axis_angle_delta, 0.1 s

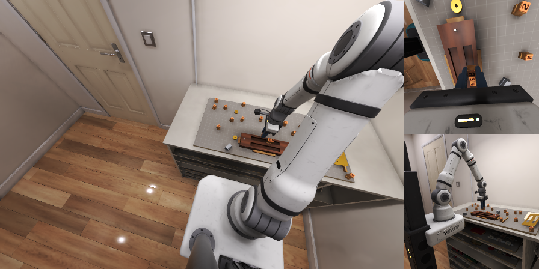R 469 -59 945, 0 1 -100, 100 -5 0, 18. Base. Camera -10 168 1574, 52 14 -84, 26 -97 0

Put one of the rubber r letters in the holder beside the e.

position: -0.4 -2.0 -1.0; rotation: -0.15 -0.04 0.99 2.7; gripper: 0.0
base: 0.0 0.0 0.0
